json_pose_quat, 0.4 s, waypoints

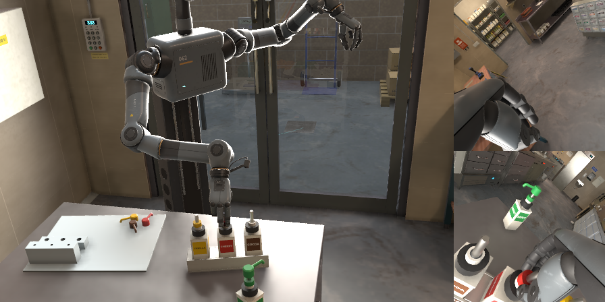R 636 -254 1051, -1 -2 -100, 77 -63 1, 19, tips 17 27 123, 25 62 125, 6 63 125, -14 42 56. L 426 539 1430, 0 0 -100, -90 -44 0, 5, tips 17 -36 124, 24 -57 125, 6 -57 125, -13 -40 67. Base. Camera 1709 -929 1906, -76 49 -43, 57 82 -7
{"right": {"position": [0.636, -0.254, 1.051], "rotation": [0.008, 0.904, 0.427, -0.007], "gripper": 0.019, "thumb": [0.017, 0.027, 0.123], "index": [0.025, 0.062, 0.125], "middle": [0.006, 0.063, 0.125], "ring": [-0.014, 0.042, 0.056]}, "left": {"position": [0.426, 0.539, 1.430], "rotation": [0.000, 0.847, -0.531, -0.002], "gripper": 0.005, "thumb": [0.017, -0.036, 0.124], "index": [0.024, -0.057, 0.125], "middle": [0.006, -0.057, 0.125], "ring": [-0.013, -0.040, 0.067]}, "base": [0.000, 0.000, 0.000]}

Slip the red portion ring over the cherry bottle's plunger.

{"right": {"position": [0.635, -0.254, 1.050], "rotation": [0.007, 0.904, 0.427, -0.008], "gripper": 0.023, "thumb": [0.017, 0.024, 0.124], "index": [0.025, 0.065, 0.125], "middle": [0.006, 0.066, 0.125], "ring": [-0.013, 0.042, 0.056]}, "left": {"position": [0.427, 0.538, 1.431], "rotation": [0.000, 0.848, -0.531, -0.003], "middle": [0.006, -0.058, 0.125], "ring": [-0.013, -0.041, 0.067]}}
